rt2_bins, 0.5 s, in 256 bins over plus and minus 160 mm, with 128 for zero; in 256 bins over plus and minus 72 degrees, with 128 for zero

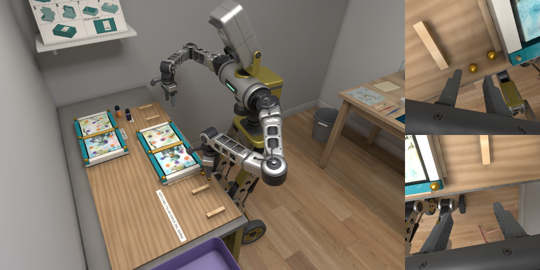R 329 -309 133, 0 0 -100, 17 -99 0, 66. L 313 218 65, 0 0 -100, -53 -85 0, 35. Base. Camera 643 959 944, -29 -72 -63, -92 38 -1

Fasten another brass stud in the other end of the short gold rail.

0 128 128 128 128 128 128 102 129 127 107 128 128 128 174 128 128 128
